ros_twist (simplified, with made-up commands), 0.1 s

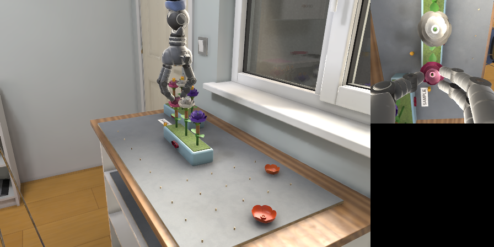R 729 0 194, -3 1 -100, -100 9 3, 28, tips 0 -27 176, 15 23 178, -15 24 178. Base. Camera 262 -943 469, 44 83 -35, 88 -47 0

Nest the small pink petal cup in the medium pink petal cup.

twist: {linear: {x: 0.000, y: 0.000, z: 0.000}, angular: {x: 0.00, y: 0.00, z: 0.00}}
gripper: {position: 0.039}
thumb: {thumb_x: 0.000, thumb_y: 0.000, thumb_z: 0.000}
index: {index_x: 0.000, index_y: 0.016, index_z: 0.000}
middle: {middle_x: 0.000, middle_y: 0.015, middle_z: 0.000}
cmd_vel: {linear: {x: 0.000, y: 0.000}, angular: {z: 0.00}}
